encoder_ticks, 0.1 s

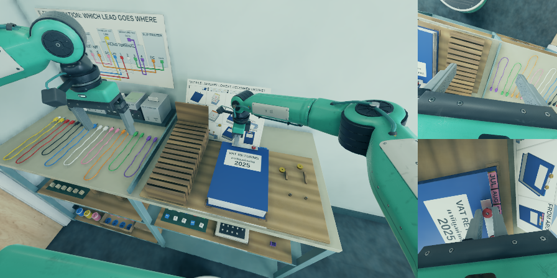R joints 89 8 -110 60 -80 71 -34, 715 -24 107, 0 0 -100, 100 -9 0, 18. L joints 116 69 -94 124 109 -101 57, 435 325 379, 0 0 -100, 0 100 0, 110. Torso joints 702. Base. Camera 137 15 676, 70 11 -70, 16 -99 0
3062,2137,792,2726,1136,2860,1657,18,3365,2832,978,3463,3288,899,2697,110,702,0,0,2048

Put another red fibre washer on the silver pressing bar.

3053,2134,789,2719,1131,2853,1654,0,3365,2832,978,3463,3288,899,2697,110,702,0,0,2048
